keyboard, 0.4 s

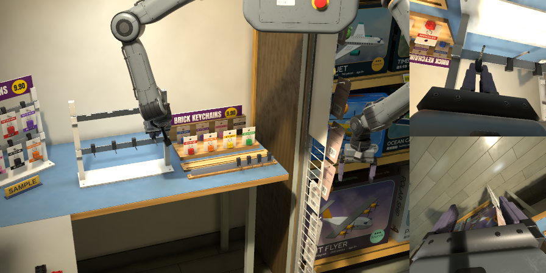R 524 892 1489, 0 100 0, -99 0 17, 94. L -213 823 1736, -23 69 69, -95 -1 -32, 15. Base. Camera 992, -1 44 90, 100 1 0

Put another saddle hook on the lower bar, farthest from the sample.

L> a1 f4 w2 k1 x15
